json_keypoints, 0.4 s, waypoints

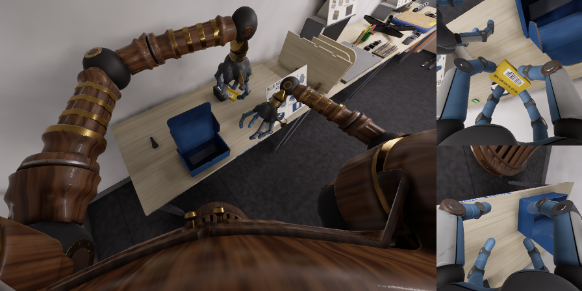R 545 -266 136, -23 53 -82, 41 81 41, 104, tips 0 -62 179, 61 0 178, 0 62 178, -62 0 179. L 656 -155 329, 15 4 -99, -73 68 -9, 45, tips 0 37 178, 48 0 178, 0 -28 178, -46 -1 178. Base. Camera 103 -13 810, 49 -7 -87, -15 -99 0
{"right": {"points": [571.7, -329.7, 233.8, 519.1, -316.9, 110.1, 570.1, -216.0, 161.0], "thumb": [0.0, -62.0, 178.8], "index": [61.1, 0.3, 178.3], "middle": [0.3, 61.6, 178.4], "ring": [-61.9, 0.0, 178.8]}, "left": {"points": [637.9, -159.8, 447.7, 632.7, -133.3, 326.4, 680.1, -177.3, 332.1], "thumb": [0.0, 36.7, 177.9], "index": [47.9, -0.4, 177.9], "middle": [0.2, -27.8, 177.7], "ring": [-45.9, -0.8, 178.2]}, "base": [0.0, 0.0, 0.000]}

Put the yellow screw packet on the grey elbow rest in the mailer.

{"right": {"points": [570.9, -329.0, 234.5, 518.3, -316.2, 110.7, 569.3, -215.4, 161.6], "thumb": [0.0, -62.2, 178.8], "index": [61.3, 0.4, 178.3], "middle": [0.3, 61.4, 178.4], "ring": [-62.4, -0.4, 178.8]}, "left": {"points": [544.3, -150.7, 414.4, 545.6, -129.6, 293.7, 585.3, -159.7, 299.3], "thumb": [0.0, 28.7, 174.7], "index": [34.9, -0.9, 173.9], "middle": [0.1, -16.4, 172.2], "ring": [-32.0, -1.2, 174.2]}, "base": [0.1, 0.2, 0.000]}
